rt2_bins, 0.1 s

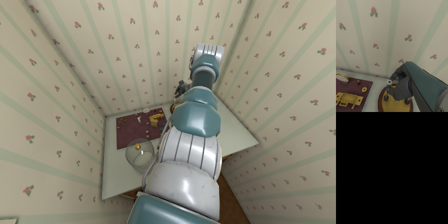R 219 -761 195, 45 17 -88, 43 -90 4, 3, tips 17 34 124, 17 60 125, 7 45 63, -10 43 56, -22 42 51. Base. Head -73 49. Camera 74 -83 790, 20 -63 -75, -95 -30 0

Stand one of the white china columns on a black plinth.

0 128 128 126 128 128 128 255 128 128 128 128 128 128 128 128 128 128 128 128 128 128 128 128 128 128 128 128
